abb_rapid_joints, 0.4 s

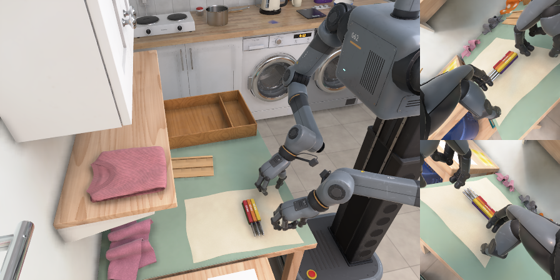R joints 18 26 -79 105 -14 -71 77, 383 48 864, 0 0 -100, 97 22 0, 38, tips 17 19 123, 26 74 124, 6 74 124, -13 40 67. L joints -25 42 -31 125 -1 -48 37, 378 214 880, 0 0 -100, -98 18 0, 52, tips 17 -12 124, 27 -82 125, 6 -80 125, -13 -40 67. Torso joints 806. Base. Camera 681 720 1699, -9 -76 -64, -99 16 -5
T_ROB_R: MoveAbsJ [18.4,26.2,-78.7,105.1,-13.9,-71.0,77.4], vmax, fine, tool0;
T_ROB_R: g_MoveTo 37.9;
T_ROB_R: Set_thumb [16.6,19.5,123.5];
T_ROB_R: Set_index [26.0,73.9,124.3];
T_ROB_R: Set_middle [5.6,73.8,124.2];
T_ROB_R: Set_ring [-13.1,40.1,66.7];
T_ROB_L: MoveAbsJ [-24.5,42.3,-31.3,124.6,-1.4,-48.1,37.1], vmax, fine, tool0;
T_ROB_L: g_MoveTo 52.0;
T_ROB_L: Set_thumb [17.1,-12.4,123.7];
T_ROB_L: Set_index [26.7,-81.9,125.0];
T_ROB_L: Set_middle [5.6,-80.0,124.6];
T_ROB_L: Set_ring [-13.1,-40.3,66.8];
Set_torso [805.8];
Set_base [0.0,0.0,0.0];

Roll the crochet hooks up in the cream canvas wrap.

T_ROB_R: MoveAbsJ [18.1,25.8,-78.9,103.3,-14.5,-69.7,77.9], vmax, fine, tool0;
T_ROB_R: g_MoveTo 37.6;
T_ROB_R: Set_thumb [16.8,20.0,124.2];
T_ROB_R: Set_index [26.2,73.7,124.3];
T_ROB_R: Set_ring [-13.1,40.1,66.8];
T_ROB_L: MoveAbsJ [-24.2,40.7,-32.0,121.3,-2.7,-45.8,37.1], vmax, fine, tool0;
T_ROB_L: g_MoveTo 42.2;
T_ROB_L: Set_thumb [17.1,-16.0,123.7];
T_ROB_L: Set_index [26.4,-74.0,125.0];
T_ROB_L: Set_middle [5.6,-76.5,124.5];
T_ROB_L: Set_ring [-13.1,-40.3,66.9];
